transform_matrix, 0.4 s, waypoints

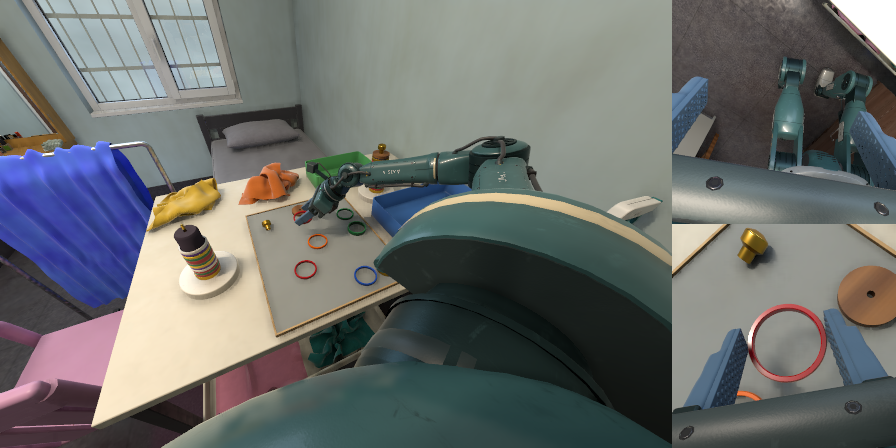R 512 -412 63, 61 36 -71, 51 -86 1, 60. L 350 225 343, 0 0 -100, 0 -100 0, 110. Base. Head -50 41. Camera 84 -64 490, 49 -58 -65, -76 -65 0
right matrix: 0.605 0.513 0.609 0.512 0.366 -0.859 0.359 -0.412 0.707 0.005 -0.707 0.063; gripper: 0.060
left matrix: 1.000 0.000 0.000 0.350 0.000 -1.000 0.000 0.225 0.000 0.000 -1.000 0.343; gripper: 0.110
base: 0.000 0.000 0.000
head: -0.868 0.711

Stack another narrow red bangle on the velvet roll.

right matrix: 0.530 0.663 0.528 0.538 0.470 -0.748 0.468 -0.276 0.706 0.000 -0.709 0.157; gripper: 0.050
left matrix: 1.000 0.000 0.000 0.351 0.000 -1.000 0.000 0.225 0.000 0.000 -1.000 0.343
head: -0.866 0.711
